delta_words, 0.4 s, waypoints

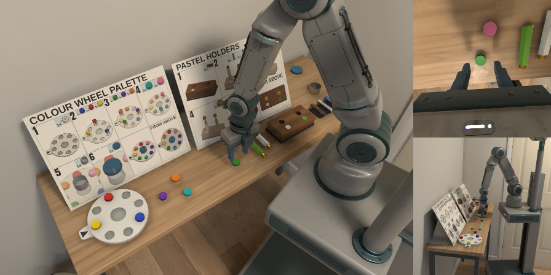R 101 839 693, 1 100 0, 84 0 54, 44. Base. Camera 893, 0 74 67, 100 0 0

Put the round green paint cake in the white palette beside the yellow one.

R left 3 down 32 near 2 B500500500
